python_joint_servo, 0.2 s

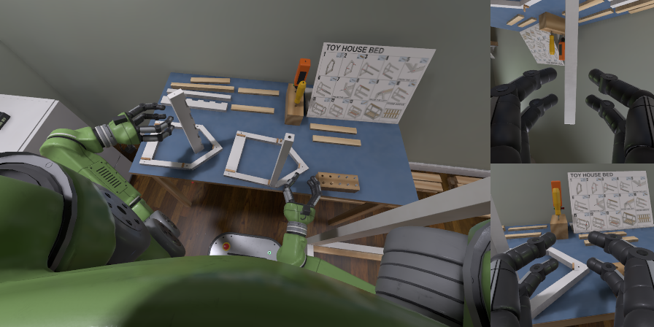R joints -69 -42 -5 121 -68 -90 -136, 358 -155 117, 99 -11 1, -11 -99 -1, 36, tips 18 -26 146, 18 26 146, -18 26 146, -18 -26 147. L joints 54 -3 19 109 133 -135 -97, 451 306 255, 68 -68 -27, 71 71 0, 36, tips 18 26 147, 18 -26 147, -18 -26 147, -18 26 147. Torso joints 674. Base. Camera 93 9 740, 44 6 -90, 13 -99 0
right.servo_j([-1.197, -0.731, -0.080, 2.107, -1.186, -1.577, -2.378])
right.gripper.move(0.036)
right.move_thumb(0.018, -0.026, 0.146)
right.move_index(0.018, 0.026, 0.146)
right.move_middle(-0.018, 0.026, 0.146)
right.move_ring(-0.018, -0.026, 0.147)
left.servo_j([0.951, -0.054, 0.326, 1.902, 2.318, -2.362, -1.700])
left.gripper.move(0.036)
left.move_thumb(0.018, 0.026, 0.147)
left.move_index(0.018, -0.026, 0.147)
left.move_middle(-0.018, -0.026, 0.147)
left.move_ring(-0.018, 0.026, 0.147)
torso.move(0.674)
base.move(0.000, 0.000, 0.000)

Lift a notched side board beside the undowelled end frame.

right.servo_j([-1.199, -0.731, -0.079, 2.107, -1.184, -1.579, -2.378])
left.servo_j([0.936, -0.061, 0.322, 1.912, 2.284, -2.333, -1.716])
